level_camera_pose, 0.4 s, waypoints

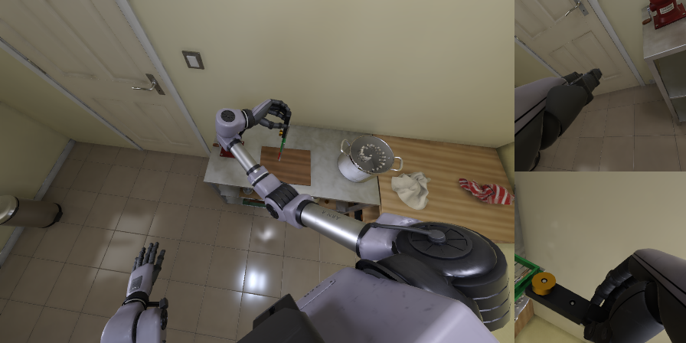R 104 535 407, 94 27 -22, 22 4 97, 19, tips 15 29 124, 22 63 125, 5 63 125, -12 63 121, -31 62 109. L -363 741 -116, 0 100 0, 40 0 -92, 28, tips 55 -104 74, 30 -143 97, 5 -150 106, -20 -144 97, -44 -120 89. Base. Head -32 69. Camera 1005, 0 93 36, 100 0 0
R526634352594527478522504597019t500500500i500500500m500500500r500500500l500500500 L409685221500600500540500408028t500500500i500500500m500500500r500500500l500500500 B500500500 E500500

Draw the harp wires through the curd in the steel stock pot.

R526633352594527478522504597005t506549472i497469485m500484493r500493498l498497499 Li500499499m500497496l499497496
